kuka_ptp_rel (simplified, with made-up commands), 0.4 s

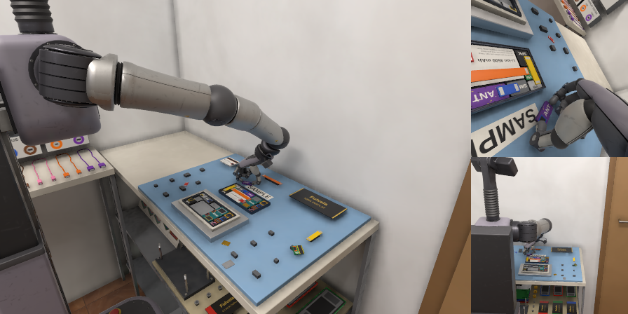R joints 76 20 59 38 -29 -71 -118, 526 -106 13, -1 1 -100, -43 90 1, 20, tips 13 15 90, 14 59 91, 5 36 62, -8 34 55. Torso joints 795. Base. Camera -28 -756 486, 56 72 -40, 78 -62 -2

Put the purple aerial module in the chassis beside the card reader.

PTP_REL {A1 6.52, A2 6.77, A3 -1.44, A4 13.83, A5 -0.13, A6 5.91, A7 7.58}
GRIP(4.3)
SET_thumb({thumb_x -0.1, thumb_y 4.0, thumb_z -1.6})
SET_index({index_x 0.6, index_y -4.1, index_z -1.0})
SET_middle({middle_x 0.0, middle_y 0.1, middle_z -3.5})
SET_ring({ring_x 0.0, ring_y 0.0, ring_z -2.6})
